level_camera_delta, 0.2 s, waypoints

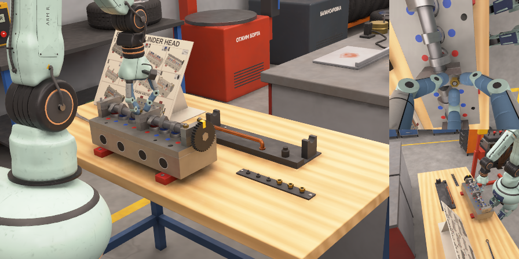R -185 489 1378, 0 100 1, -99 0 -12, 20, tips 0 -18 146, 15 9 147, -15 9 147. Base. Camera 655, -2 38 92, 100 6 0

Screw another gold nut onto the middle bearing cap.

R500500500500488500500t500501500i500500500m500500500 B500500500
